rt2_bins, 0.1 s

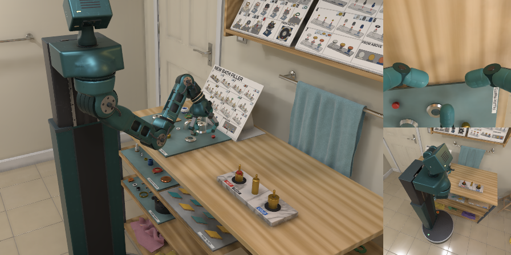R -30 480 131, 0 0 -100, -60 -80 0, 48, tips 0 -33 136, 28 16 136, -28 16 136. Base. Camera 1293 -386 899, -77 48 -42, 52 85 1

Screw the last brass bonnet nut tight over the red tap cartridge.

0 128 128 128 128 128 128 173 128 128 128 128 128 128 128 128 128 106 128 128
